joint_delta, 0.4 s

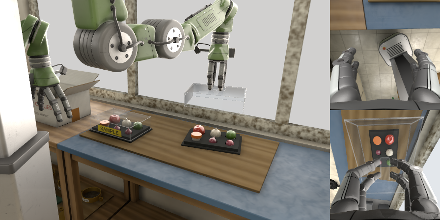R joints 39 5 76 31 58 -144 34, 455 -503 227, 0 1 -100, 96 -27 0, 18, tips 18 -17 146, 18 17 146, -18 17 146, -18 -17 146. L joints -31 -55 82 84 128 140 -142, 314 46 159, 1 -5 -100, -50 -86 3, 126, tips 18 74 147, 18 -74 147, -18 -74 147, -18 74 147. Torso joints 719. Base. Camera -479 -357 455, 94 4 -33, 4 -100 2

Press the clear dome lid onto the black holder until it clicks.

R503485371573397637396485t500519491i500471485m500471485r500530484 L500489522496489514490500 T492 B500500500
